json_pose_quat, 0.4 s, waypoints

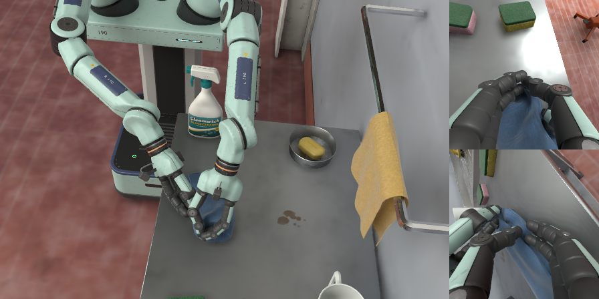R 845 223 915, 53 54 -66, -47 -46 -75, 5, tips 0 -15 176, 15 13 178, -15 12 178. L 925 274 938, 50 -21 -84, -13 -98 17, 0, tips 0 9 178, 15 -3 178, -15 -10 180. Camera 1563 322 2033, -64 -2 -77, -8 100 5
{"right": {"position": [0.845, 0.223, 0.915], "rotation": [0.384, -0.840, 0.352, -0.155], "gripper": 0.005, "thumb": [0.000, -0.015, 0.176], "index": [0.015, 0.013, 0.178], "middle": [-0.015, 0.012, 0.178]}, "left": {"position": [0.925, 0.274, 0.938], "rotation": [0.099, 0.958, -0.040, 0.265], "gripper": 0.000, "thumb": [0.000, 0.009, 0.178], "index": [0.015, -0.003, 0.178], "middle": [-0.015, -0.010, 0.180]}}

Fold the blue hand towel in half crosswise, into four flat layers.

{"right": {"position": [0.846, 0.223, 0.910], "rotation": [0.383, -0.840, 0.350, -0.158], "gripper": 0.011, "thumb": [0.000, -0.015, 0.177], "index": [0.015, 0.014, 0.178], "middle": [-0.015, 0.026, 0.181]}, "left": {"position": [0.929, 0.263, 0.935], "thumb": [0.000, -0.003, 0.173], "index": [0.015, 0.002, 0.176], "middle": [-0.015, 0.002, 0.175]}}
